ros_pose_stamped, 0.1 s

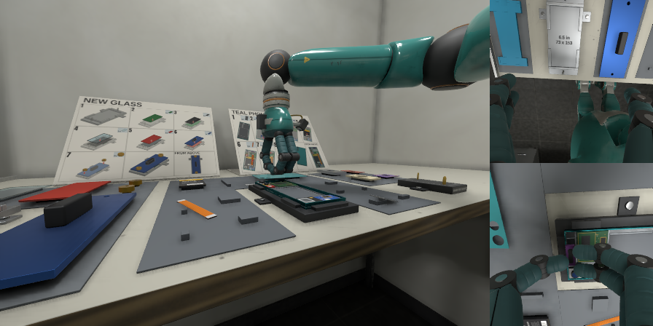R 502 -235 34, -1 0 -100, -100 0 1, 4, tips 0 -12 130, 12 10 131, -12 10 131. L 367 217 214, 0 0 -100, 0 -100 0, 126, tips 0 75 145, 12 -74 147, -12 -74 147. Base. Camera 178 -33 90, 93 -36 -8, -36 -93 0
right_pose: {position: {x: 0.5021, y: -0.2352, z: 0.0340}, orientation: {x: 0.707, y: -0.707, z: -0.003, w: 0.003}}
right_gripper: {position: 0.0041}
right_thumb: {thumb_x: 0.0000, thumb_y: -0.0115, thumb_z: 0.1296}
right_index: {index_x: 0.0115, index_y: 0.0096, index_z: 0.1309}
right_middle: {middle_x: -0.0115, middle_y: 0.0098, middle_z: 0.1306}
left_pose: {position: {x: 0.3669, y: 0.2174, z: 0.2143}, orientation: {x: 1.000, y: 0.000, z: 0.000, w: 0.001}}
left_gripper: {position: 0.1261}
left_thumb: {thumb_x: 0.0000, thumb_y: 0.0751, thumb_z: 0.1454}
left_index: {index_x: 0.0115, index_y: -0.0740, index_z: 0.1466}
left_middle: {middle_x: -0.0115, middle_y: -0.0740, middle_z: 0.1466}
base: {forward: 0.0000, left: 0.0000, turn_left: 0.000}

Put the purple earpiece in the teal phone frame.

right_pose: {position: {x: 0.5021, y: -0.2353, z: 0.0290}, orientation: {x: 0.708, y: -0.707, z: -0.003, w: 0.004}}
right_gripper: {position: 0.0000}
right_thumb: {thumb_x: 0.0000, thumb_y: -0.0046, thumb_z: 0.1254}
right_index: {index_x: 0.0115, index_y: 0.0043, index_z: 0.1282}
right_middle: {middle_x: -0.0115, middle_y: 0.0048, middle_z: 0.1277}
left_pose: {position: {x: 0.3669, y: 0.2170, z: 0.2143}, orientation: {x: 1.000, y: 0.000, z: 0.000, w: 0.000}}
base: {forward: -0.0001, left: 0.0000, turn_left: 0.000}
